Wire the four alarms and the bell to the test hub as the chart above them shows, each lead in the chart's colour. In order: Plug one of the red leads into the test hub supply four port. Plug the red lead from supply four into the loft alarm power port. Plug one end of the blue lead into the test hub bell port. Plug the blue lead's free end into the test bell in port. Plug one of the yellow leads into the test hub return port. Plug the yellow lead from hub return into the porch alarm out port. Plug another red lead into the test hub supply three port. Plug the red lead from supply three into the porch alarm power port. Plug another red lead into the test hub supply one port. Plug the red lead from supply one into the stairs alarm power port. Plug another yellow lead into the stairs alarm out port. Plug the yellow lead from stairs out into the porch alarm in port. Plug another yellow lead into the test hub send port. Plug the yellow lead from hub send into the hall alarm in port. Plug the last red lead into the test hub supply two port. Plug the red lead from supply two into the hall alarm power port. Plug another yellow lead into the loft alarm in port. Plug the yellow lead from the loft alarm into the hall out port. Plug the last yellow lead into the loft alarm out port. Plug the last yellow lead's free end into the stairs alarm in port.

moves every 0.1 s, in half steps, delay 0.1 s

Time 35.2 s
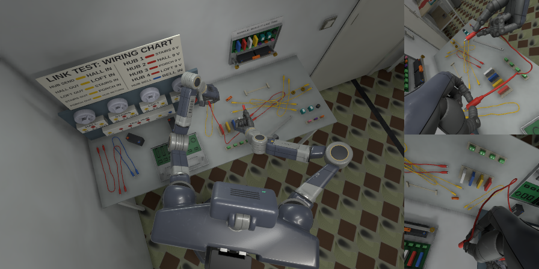C570 R544790384487500599474597496000t515537624i516554626m506545564r490542557l479541552e623739314 L499792399483598494406482471002t518465606i519444608m507455562r490457556l478458551e463784340

L496498497 B497506533
R494498497500500500500 B497508543
R494498497 B496510553
B495511561
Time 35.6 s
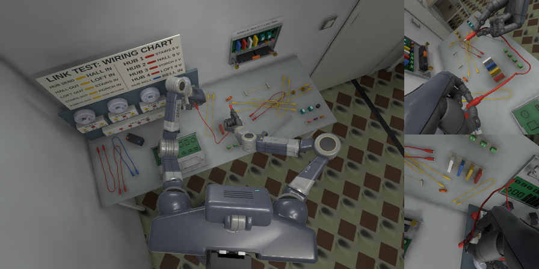C570 R526790385477500597474596494000t515537624i516554626m506545564r490542557l479541552e615739322 L480792394484598493410482461002t518465606i519444608m507455562r490457556l478458551e453784334

B494512567
B493513572
B493514575
B493514577
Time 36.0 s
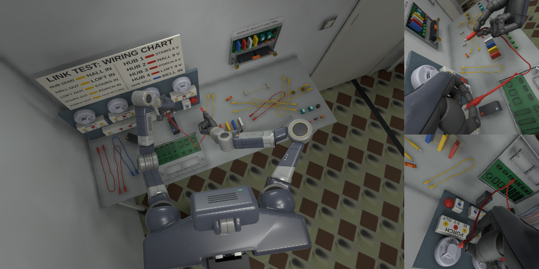C570 R491790380457500590476596488000t515537624i516554626m506545564r490542557l479541552e592739337 L443792380486598489420482443002t518465606i519444608m507455562r490457556l478458551e430784316

B493513576
B493513574
B494513570
B494512565
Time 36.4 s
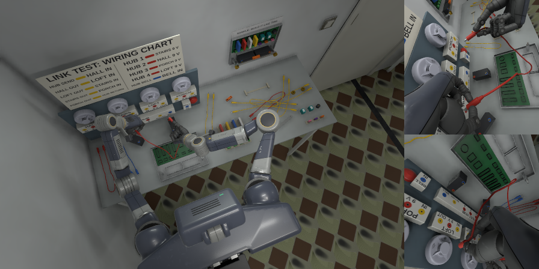C570 R454790367437500578480597483000t515537624i516554626m506545564r490542557l479541552e562739348 L408792355489598487435483426002t518465606i519444608m507455562r490457556l478458551e410784290

B495510558
B496509549
B496507539
B497505528
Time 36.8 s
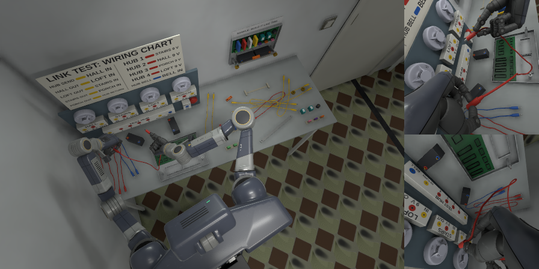C570 R429790352425500566483597480000t515537624i516554626m506545564r490542557l479541552e538739352 L386792333491599485449483416002t518465606i519444608m507455562r490457556l478458551e399784268

B499503517
hold
hold
hold
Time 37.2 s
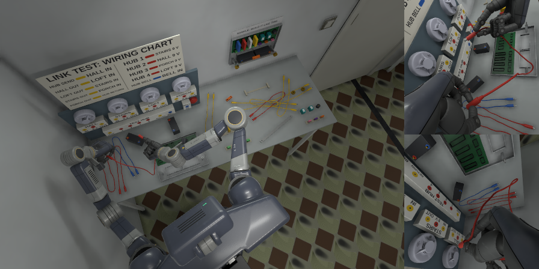C570 R424790347422500563484597479000t515537624i516554626m506545564r490542557l479541552e530739352 L382792326492599485452483414002t518465606i519444608m507455562r490457556l478458551e396784260

hold
hold
hold
hold
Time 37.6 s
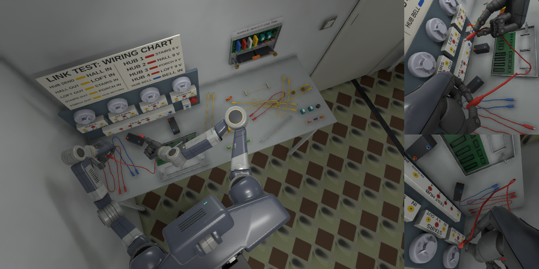C570 R424790347422500563484597479000t515537624i516554626m506545564r490542557l479541552e530739352 L382792327492598485452483414002t518465606i519444608m507455562r490457556l478458551e396784260

hold
hold
R503500500 L503500500
R500512503499504502500 L499512502
R499528509498512503500 L496530505
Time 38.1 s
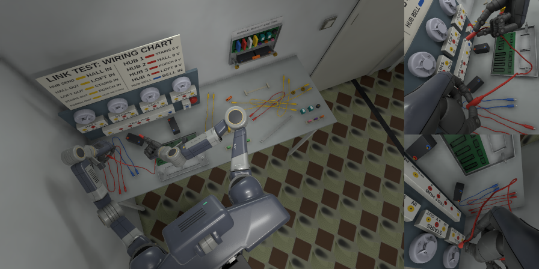C570 R424790348422500563484596479000t515537624i516554626m506545564r490542557l479541552e530739352 L382792327492598485452483414002t518465606i519444608m507455562r490457556l478458551e396784260

R494550518494520505500 L492556511
R493572527491528509500 L486578519
R491584533489534512500 L484592523
R490590535489536512500 L482596524i502506496
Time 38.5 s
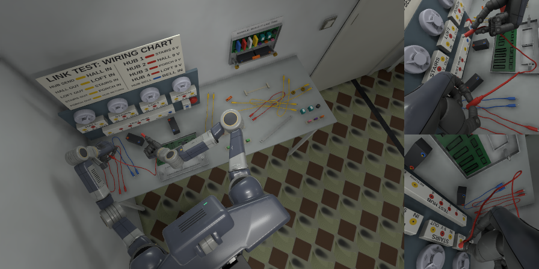C570 R423804353435500576475594478000t515537624i516554626m506545564r490542557l479541552e524756353 L379807331492598484452482414002t518465606i519444608m507455562r490457556l478458551e399790259

R491590533489536512500 L485592524t500493497i502507495
R493590534487536511500e462574480 L488584521t500492496i502508495
R491586536489534509500e462562477 L491562513t500490495i501510494
R489582539491532509500e464558474 L494538508t501489495
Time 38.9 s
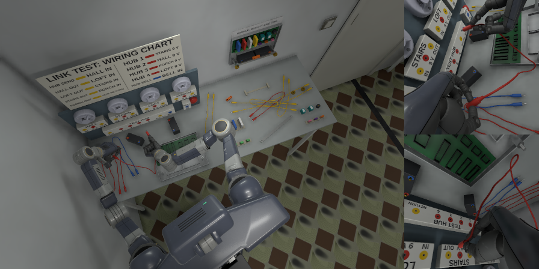C570 R421824362458504591461589478000t515537624i516554626m506545564r490542557l479541552e515773349 L375827336492598484452482414001t518465606i520444607m507455562r490457556l478458551e401793260

R486572539493522507500 L498516503t501491496
R485560541494512505500 Lt500495498i501506496
R485548544498506503500 Lt500496499
R484542545
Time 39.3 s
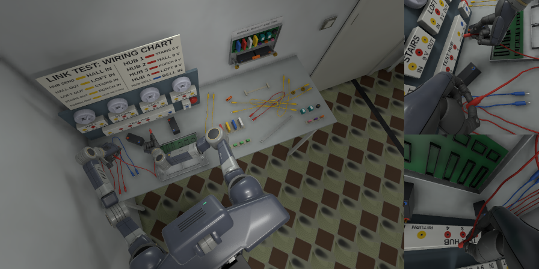C570 R419838371472506596454587481000t515537624i516554626m506545564r490542557l479541552e511781345 L375830337492598484452482414001t518465606i519444607m507455562r490457556l478458551e401793260

R484538545
R485534541 Li501505497
R489526529
R495514516
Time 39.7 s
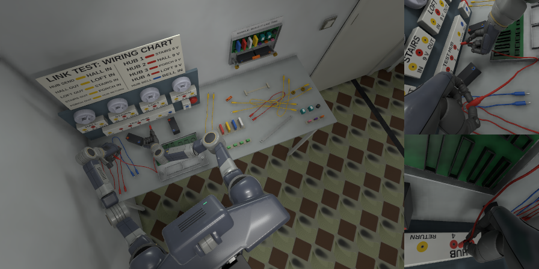C570 R415847381473506596454587481000t515537624i516554626m506545564r490542557l479541552e507785342 L375830337492598485452482414002t518466607i519444607m507455562r490457556l478458551e401793260

R500504507
R502500501
hold
hold
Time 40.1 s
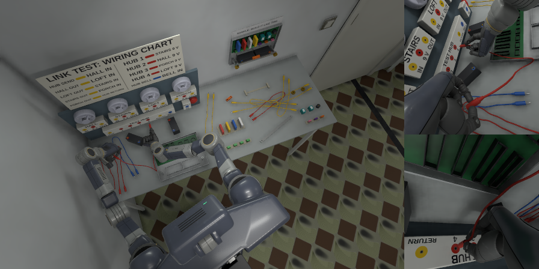C570 R414850383472506596454587481000t515537624i516554626m506545564r490542557l479541552e506786341 L375830337492598485452483414002t518466607i519444607m507455562r490457556l478458551e401793260

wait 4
R500498503
R499498509
R497498515502498501500
R495498516503498502500
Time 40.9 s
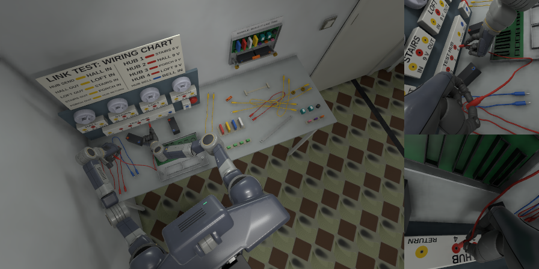C570 R413850385472506596453586481000t515537624i516554626m506545564r490542557l479541552e506785341 L375830337492598485452483414002t518466607i519444607m507455562r490457556l478458551e401793260

R495498514 L504498498
R496498512
R499498512
R499498509
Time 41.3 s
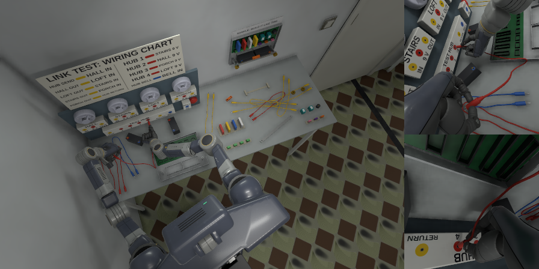C570 R412850389472505596453586482000t515537624i516554626m506545564r490542557l479541552e504786340 L375830337492598485452483414002t518466607i519444607m507455562r490457556l478458551e401793260

R500498507
R501498506
hold
hold
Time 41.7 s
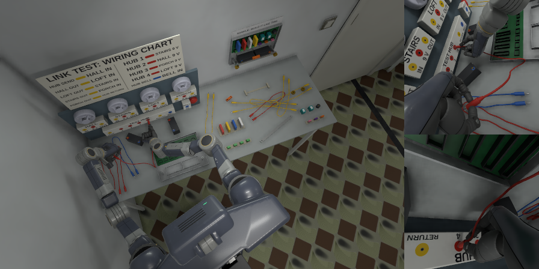C570 R412850389471505596453586482000t515537624i516554626m506545564r490542557l479541552e504786340 L375830337492598485452483414002t518466607i519444607m507455562r490457556l478458551e401793260

R501498506
R500498510 Lt501495497
R499496514
R501496518
R501496523
